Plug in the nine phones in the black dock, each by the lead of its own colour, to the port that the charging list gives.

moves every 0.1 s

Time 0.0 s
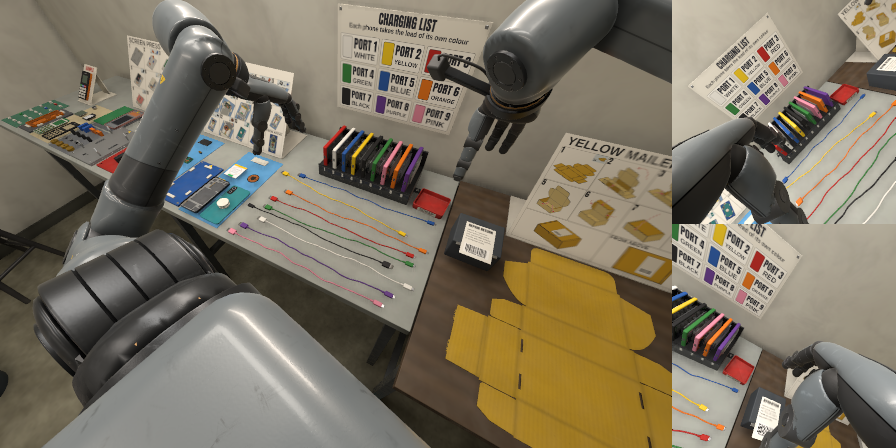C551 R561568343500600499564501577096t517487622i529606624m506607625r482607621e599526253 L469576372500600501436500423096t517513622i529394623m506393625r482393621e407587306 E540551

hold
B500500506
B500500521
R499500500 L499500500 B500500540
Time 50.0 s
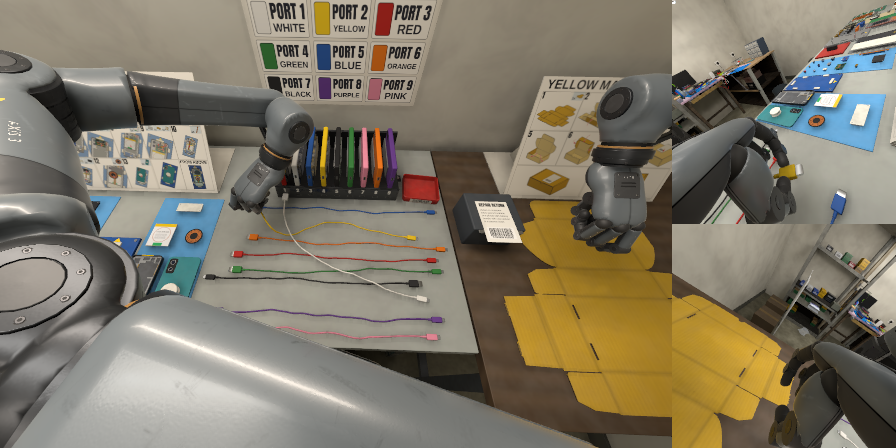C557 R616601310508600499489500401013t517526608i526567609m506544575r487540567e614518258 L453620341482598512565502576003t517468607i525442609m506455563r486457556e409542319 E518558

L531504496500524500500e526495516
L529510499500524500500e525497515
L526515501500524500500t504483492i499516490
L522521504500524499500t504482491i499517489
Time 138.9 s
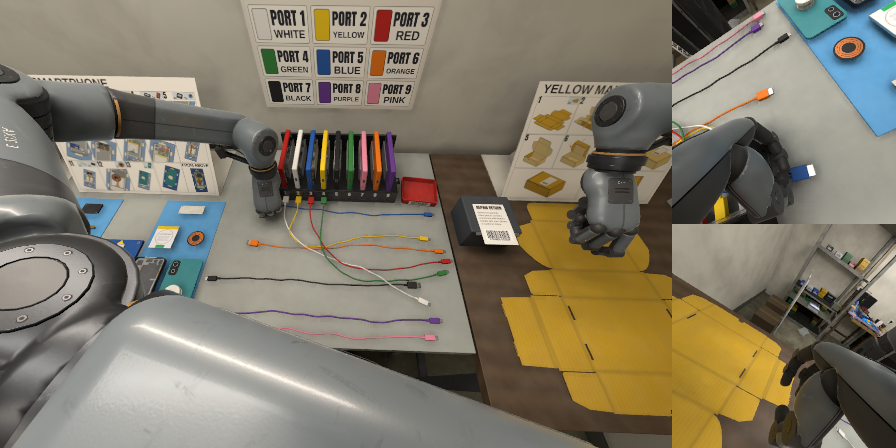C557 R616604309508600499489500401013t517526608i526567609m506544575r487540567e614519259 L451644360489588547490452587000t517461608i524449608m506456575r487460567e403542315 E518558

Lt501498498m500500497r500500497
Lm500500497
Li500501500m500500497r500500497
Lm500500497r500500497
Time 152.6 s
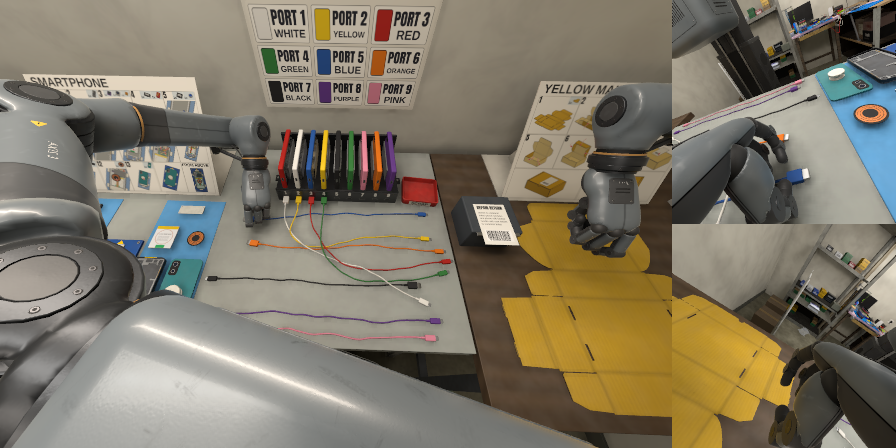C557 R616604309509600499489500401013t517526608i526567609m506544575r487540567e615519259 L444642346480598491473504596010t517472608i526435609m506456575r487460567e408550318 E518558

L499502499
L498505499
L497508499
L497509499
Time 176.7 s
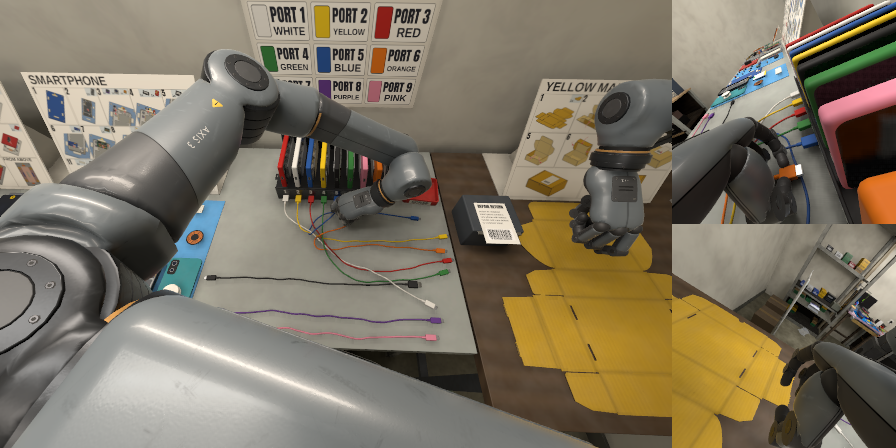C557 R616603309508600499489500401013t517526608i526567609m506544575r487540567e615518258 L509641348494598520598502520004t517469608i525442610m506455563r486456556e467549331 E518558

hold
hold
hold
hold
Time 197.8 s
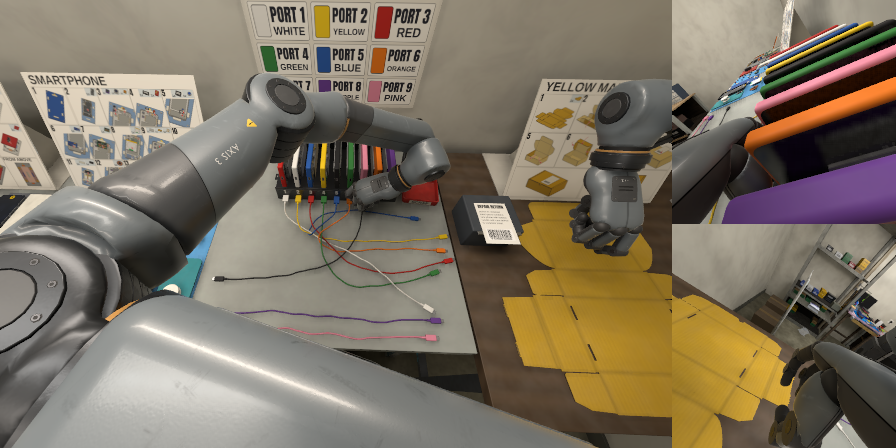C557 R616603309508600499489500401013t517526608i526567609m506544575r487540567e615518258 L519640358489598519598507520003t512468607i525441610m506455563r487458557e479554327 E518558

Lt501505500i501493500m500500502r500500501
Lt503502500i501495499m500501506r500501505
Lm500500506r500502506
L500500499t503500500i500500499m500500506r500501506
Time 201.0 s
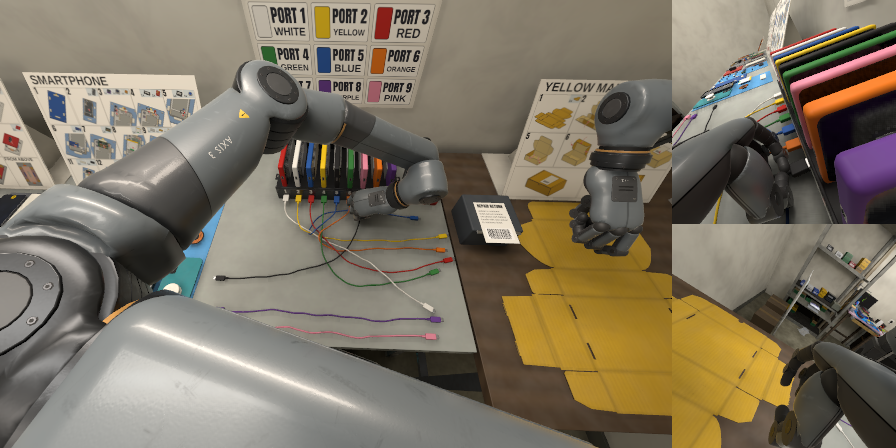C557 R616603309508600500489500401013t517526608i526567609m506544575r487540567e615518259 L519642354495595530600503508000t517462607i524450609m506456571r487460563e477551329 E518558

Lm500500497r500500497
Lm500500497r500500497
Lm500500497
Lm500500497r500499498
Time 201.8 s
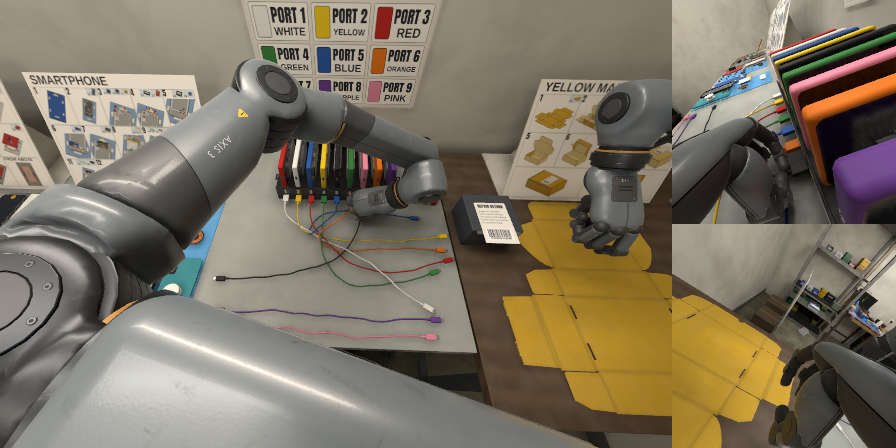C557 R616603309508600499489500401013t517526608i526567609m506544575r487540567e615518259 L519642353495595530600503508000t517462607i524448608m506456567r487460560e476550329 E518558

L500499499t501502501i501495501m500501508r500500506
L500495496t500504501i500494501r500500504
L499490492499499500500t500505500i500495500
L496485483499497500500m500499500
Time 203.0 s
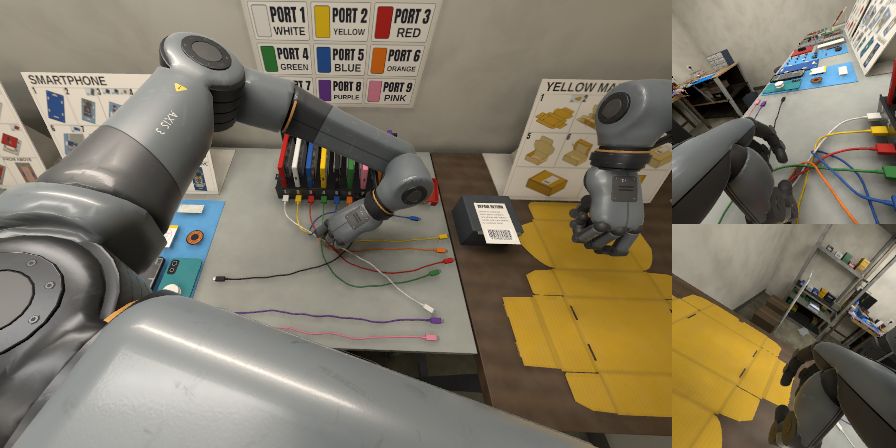C557 R616603309508600499489500401013t517526608i526567609m506544575r487540567e615518258 L501629327484596523584501553010t517472608i526435609m506456575r487460567e455545333 E518558

L463498473498476499500
L463499474498476500500
L463500474498476500500
L463500475499476499500
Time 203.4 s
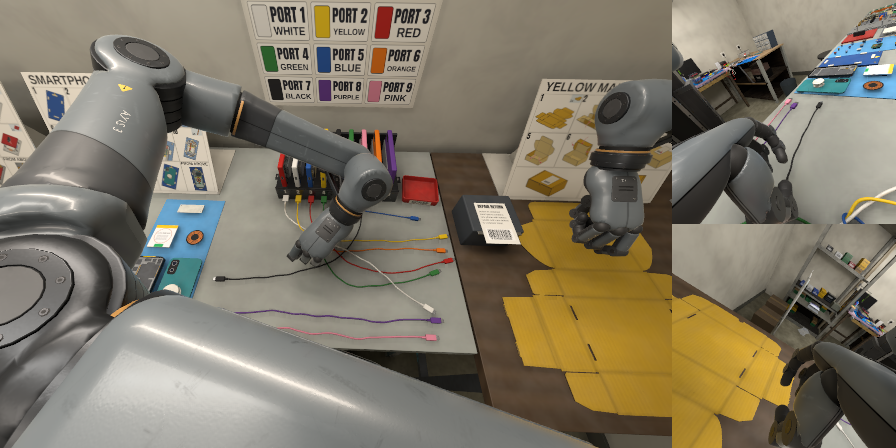C557 R616603309508600499489500401013t517526608i526567609m506544575r487540567e615518258 L483629314478597514557501582010t517472608i526435609m506456575r487460567e435545331 E518558

L463500475499477499500e450493484
L462500475498477499500e450492479
L462500475498476499500e452490474
L463501475499476499500e451491468
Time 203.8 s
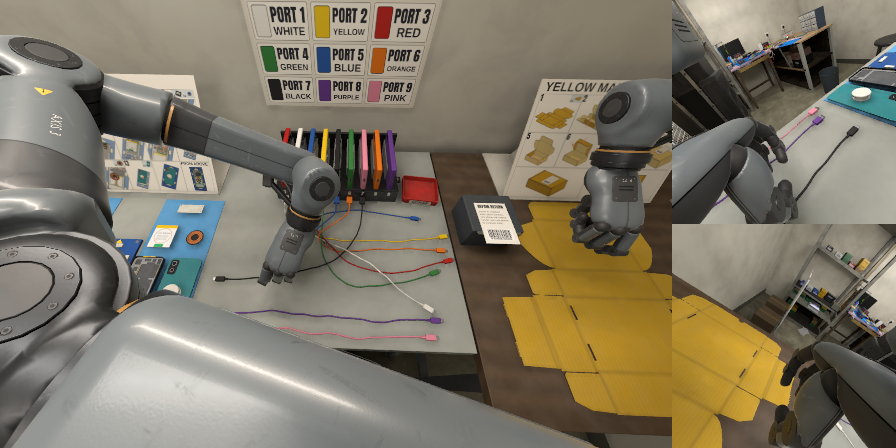C557 R616603309508600499489500401013t517526608i526567609m506544575r487540567e615518258 L467629303477597505526501597010t517472608i526435609m506456575r487460567e414541322 E518558

L463502475499477499500e454490463
L463503476498477499500
L463505476498478499500
L464508476499481500500
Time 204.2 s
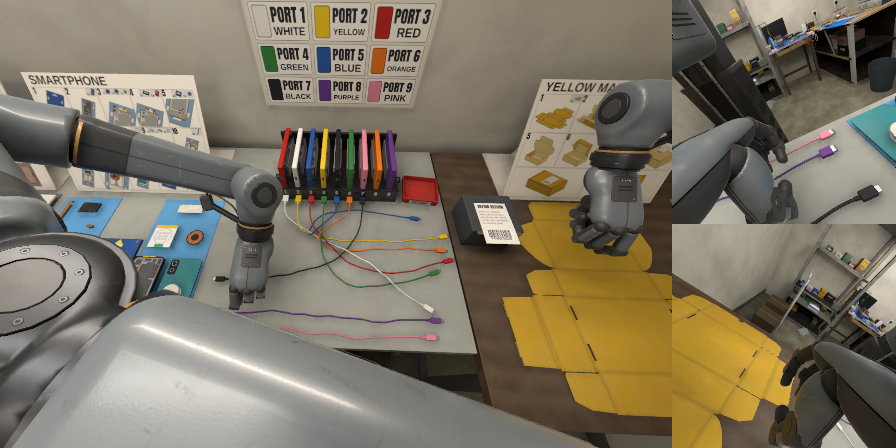C557 R616603309508600499489500401013t517526608i526567609m506544575r487540567e615518258 L451630292479598495491503600010t517472608i526435609m506456575r487460567e394536304 E518558

L467511478499485500500
L474515482499491500500
L482517488
L490514494
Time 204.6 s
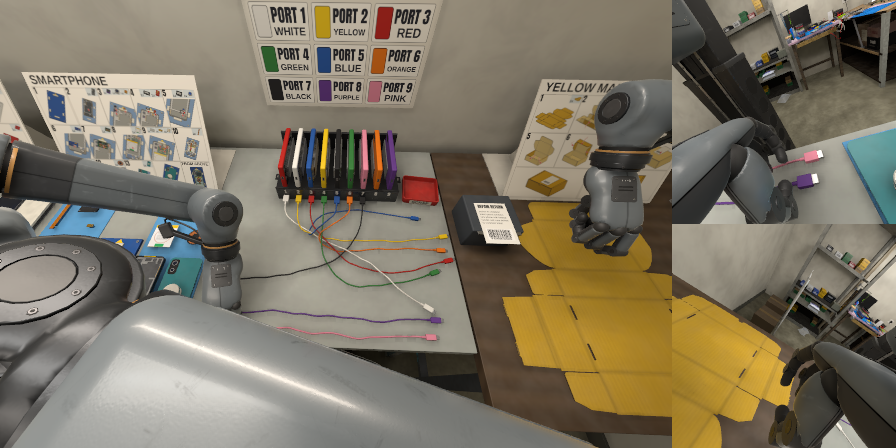C557 R616603309508600499489500401013t517526608i526567609m506544575r487540567e615518259 L439636284480598491477504597010t517472608i526435609m506456575r487460567e388534293 E518558

L497509498500500500500
L500505500
hold
hold
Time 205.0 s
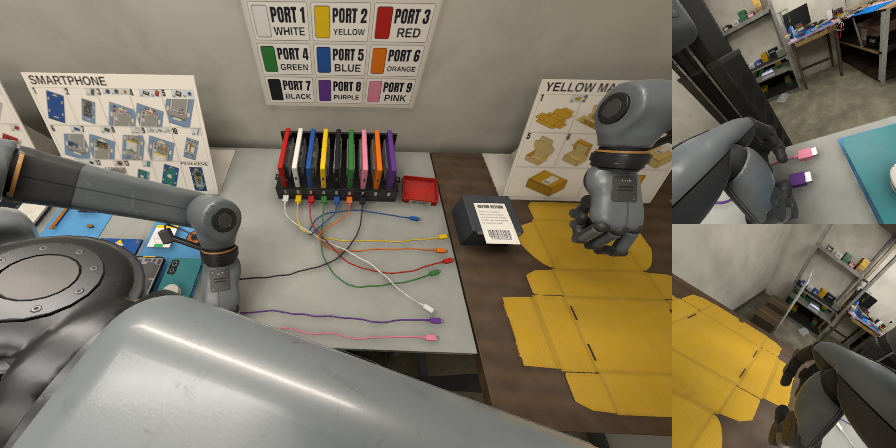C557 R616603309508600499489500401013t517526608i526567609m506544575r487540567e615518258 L438639284480598491477504597010t517472608i526435609m506456575r487460567e388535293 E518558

hold
L499503500500501500500
L497506500500502500500
L496510500
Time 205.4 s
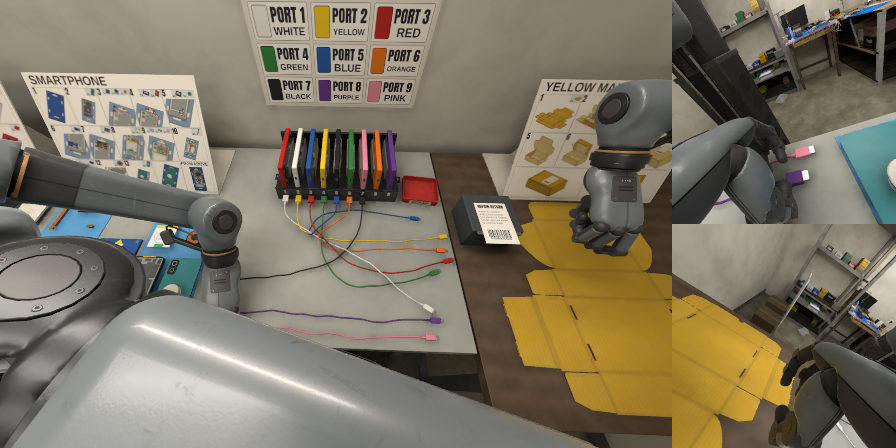C557 R616603309508600499489500401013t517526608i526567609m506544575r487540567e615518258 L438641284480598492478504598010t517472608i526435609m506456575r487460567e388535294 E518558

L496513500501501500500
L498511500
L499506500
L500503500
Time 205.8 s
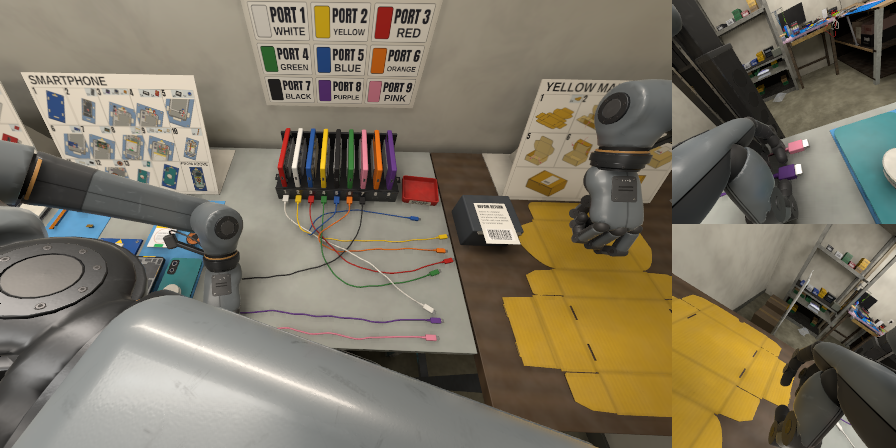C557 R616603309508600499489500401013t517526608i526567609m506544575r487540567e615518258 L437644284480598493479503598010t517472607i526435609m506456575r487460567e389537296 E518558

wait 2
Lt500498500i500502500
Lt500495500i500505500
hold
Lt500497501i500505500
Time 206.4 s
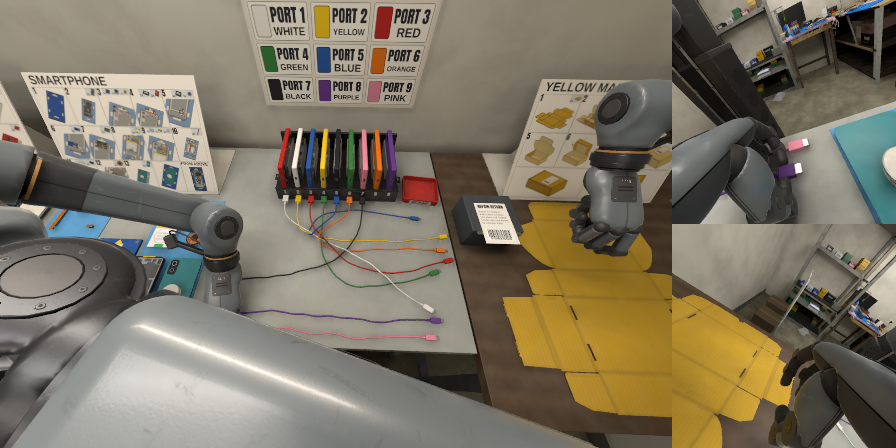C557 R616603309508600499489500401013t517526608i526567609m506544575r487540567e615518258 L437645284480598493479503598005t518469607i525439609m506456575r487460567e389537296 E518558

Lt500501501i500502500
Lt500500499i500503498r500500499
Lt500495498i499506496m500500497r500500497
Lt501491497i499508495
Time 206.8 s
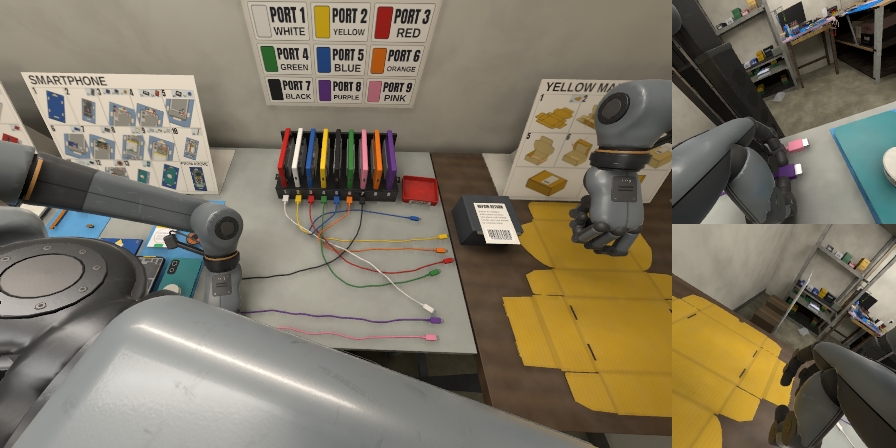C557 R616603309508600499489500401013t517526608i526567609m506544575r487540567e615518258 L437645284480598493479503598004t518469606i525441608m506456573r487460565e389537296 E518558

Lm500500497r500500497
Lt501490497i499509496m500500497r500500497
Lm500500497r500500497
Lm500500497r500500497
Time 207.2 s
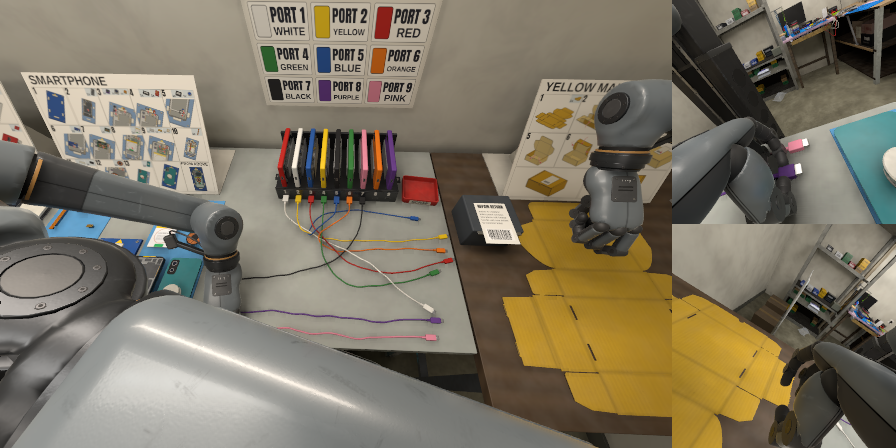C557 R616603309508600499489500401013t517526608i526567609m506544575r487540567e615518258 L437645284480598493479503598004t517469606i525441608m506456570r487460561e389537296 E518558

Lm500500497r500500497
L500500499t501488495i499511494m500500497
L501494500t503483493i499516491m500500497r500499498
L503485502499501500500t503482492i499516490m500500497
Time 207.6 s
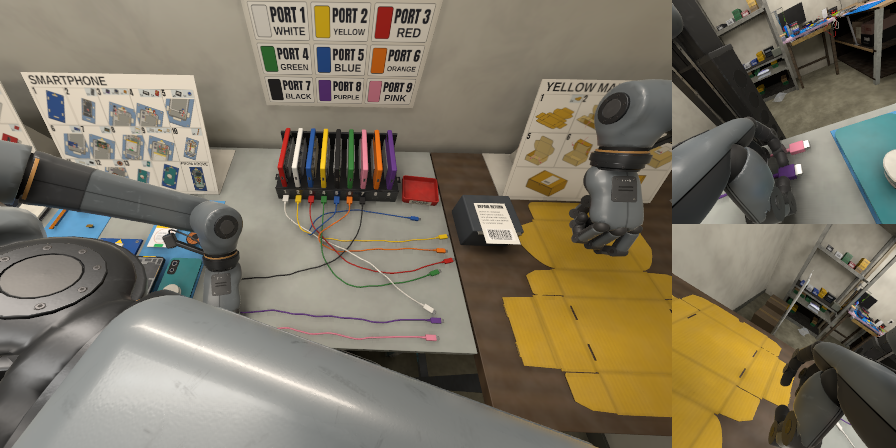C557 R616603309508600499489500401013t517526608i526567609m506544575r487540567e615518258 L437643284480598493479503598003t517468607i525441609m506456565r487459558e388537295 E518558

L511473509500507500500t503485494i499514492r500499498
L521465517500513500500t501490496i499510495m500499498r500499498
L531466526500519501500i499511494r500499499
L538471533500523501500t502488494i499512493r500499500e530503544
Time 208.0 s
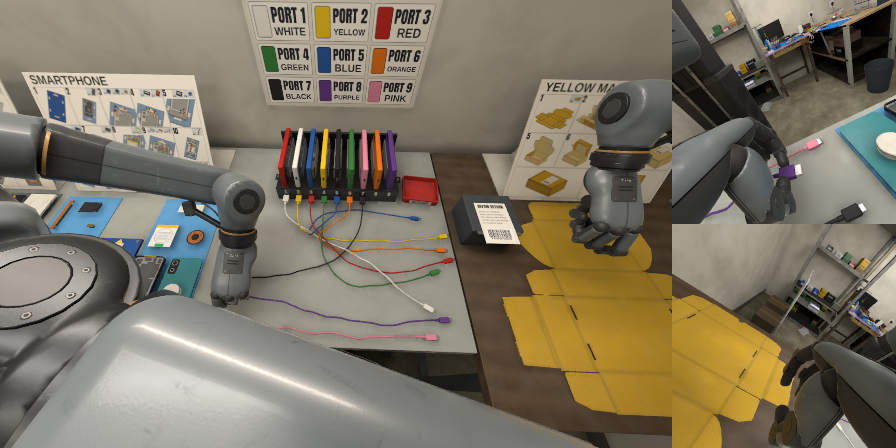C557 R616603309509600499489500401013t517526608i526567609m506544575r487540567e615518259 L445631291479598497497503600003t517468607i525441609m506455563r487458556e392535300 E518558

L543477537500524500500t503486493i499514491
L545481537500524500500t503484492i499516490
L546485536500525500500t504482491i499517489
L547488535500525500500t504481490i499518488
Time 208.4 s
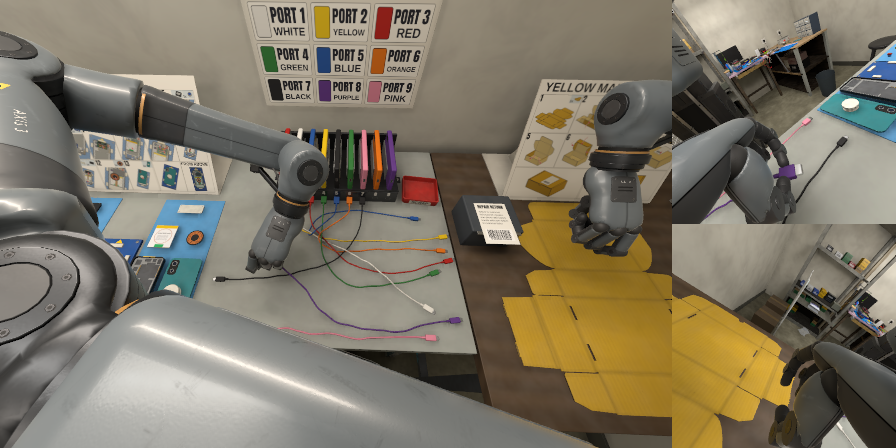C557 R616603309509600499489500401013t517526608i526567609m506544575r487540567e615518258 L464622307479598504533503594003t517468607i525442609m506455563r486457557e411538320 E518558

L548491534501524500500
L549494534501524500500
L550497533501525500500
L552500530501525499500e559501513
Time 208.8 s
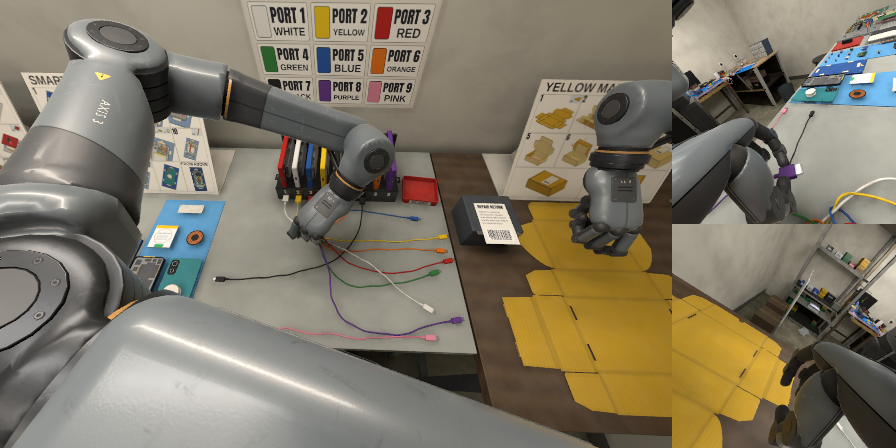C557 R616603309509600499489500401013t517526608i526567609m506544575r487540567e615518258 L489619324482598512568503573003t517468607i525442609m506455563r486457557e435541331 E518558

L553504527501524499500e563496507
L553508526501524500500e564494501
L552514524501525499500e560501496
L551520522501525499500
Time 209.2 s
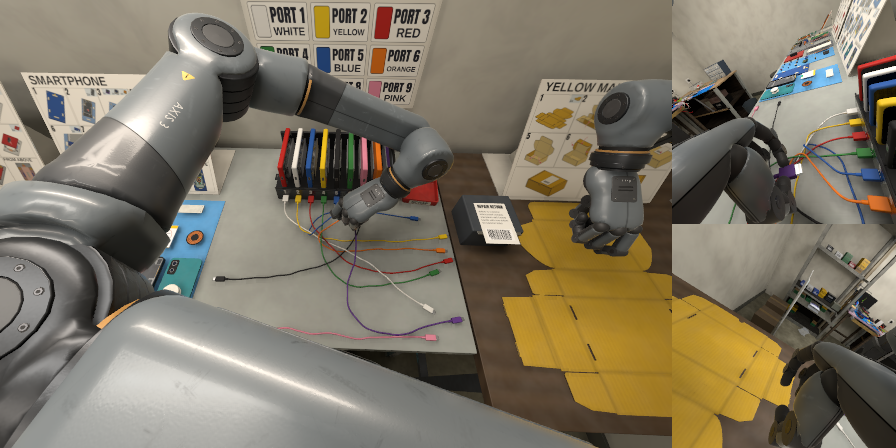C557 R616603309509600499489500401013t517526608i526567609m506544575r487540567e614518258 L512624334488598517590503544003t517468607i525442609m506455563r486457557e463540332 E518558

L544530520502522499500
L536536520502519499500
L524536520501513499500
L514530520501506499500
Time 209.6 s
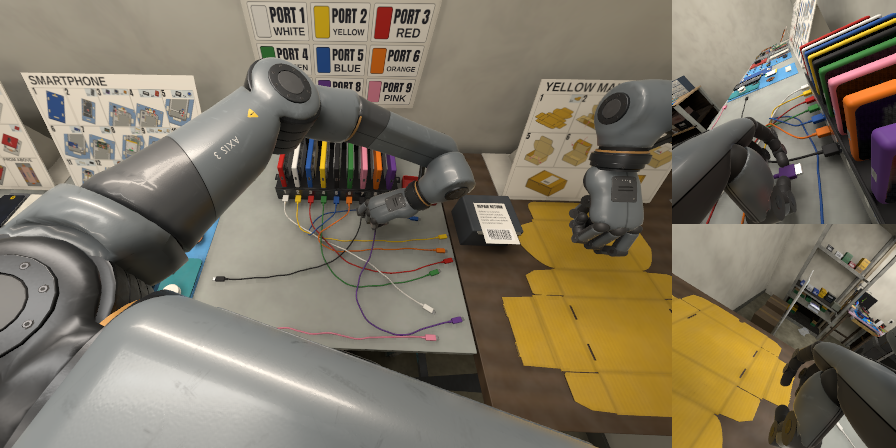C557 R616603309508600499489500401013t517526608i526567609m506544575r487540567e614518258 L526638342492598520597504522003t517468607i525442609m506455563r486457557e481549327 E518558

L505520517501502498500
L500509514
L498503508t503483491i499516489
L499501503t502487494i499512493r500499499
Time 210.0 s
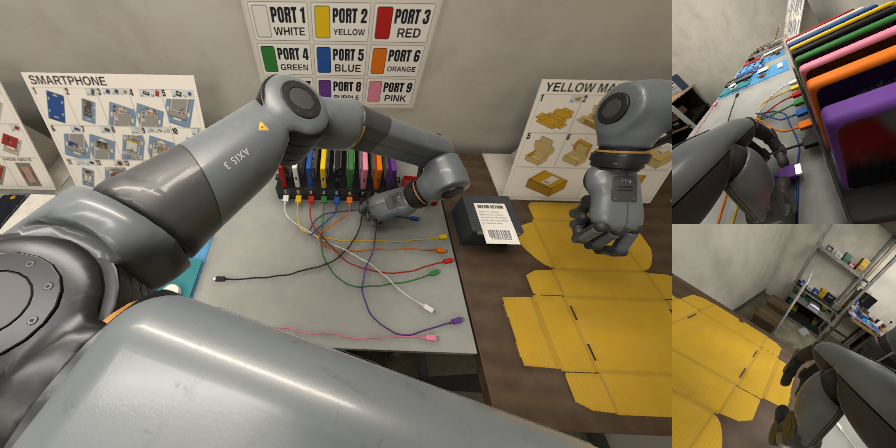C557 R616603309508600499489500401013t517526608i526567609m506544575r487540567e615518258 L528641347494598520598502521003t517468607i525442609m506455563r486457557e484553325 E518558

Lt502492496i500509495
hold
hold
L500500505500501500500t502491496
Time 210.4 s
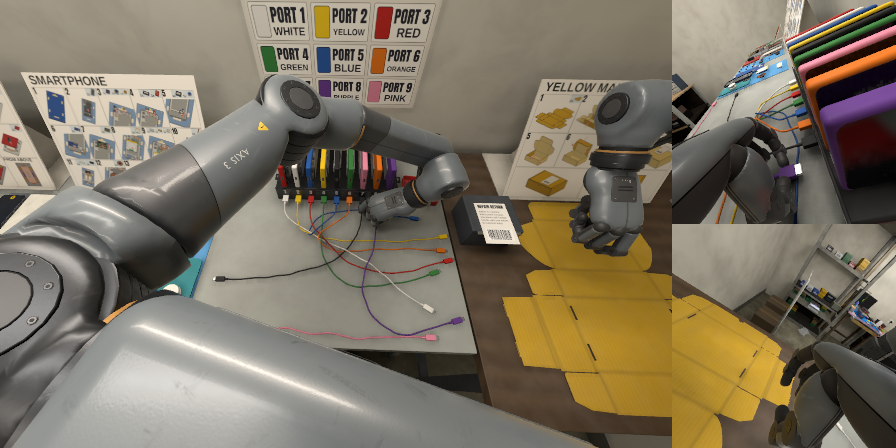C557 R616603309508600499489500401013t517526608i526567609m506544575r487540567e615518258 L527642347494598521598502521004t517468607i525442609m506455563r486456556e484553325 E518558

L500499510499501499500
L500499512498501498500
L500499511
L500499509
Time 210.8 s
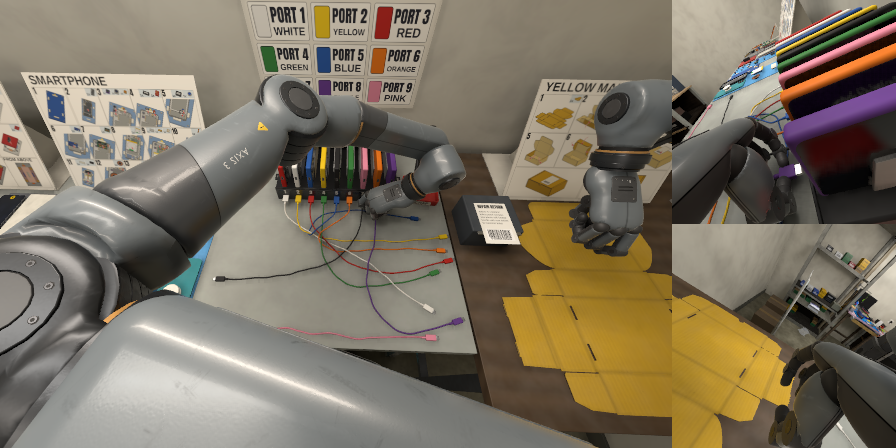C557 R616603309508600499489500401013t517526608i526567609m506544575r487540567e615518258 L528641352496598519598501520003t517468607i525442609m506455563r486456556e483553325 E518558

L501500506
L501500504
L500500503
L500500504
